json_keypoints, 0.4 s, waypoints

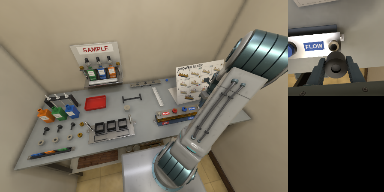R 353 -347 142, 0 -1 -100, 0 -100 1, 39. Base. Head -12 49. Camera 0 134 736, 65 -13 -75, -20 -98 0
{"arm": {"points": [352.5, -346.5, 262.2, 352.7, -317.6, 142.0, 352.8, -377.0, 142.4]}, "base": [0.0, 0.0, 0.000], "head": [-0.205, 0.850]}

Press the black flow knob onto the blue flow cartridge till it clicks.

{"arm": {"points": [371.2, -244.8, 269.3, 371.2, -220.3, 149.2, 371.3, -269.7, 149.3]}}
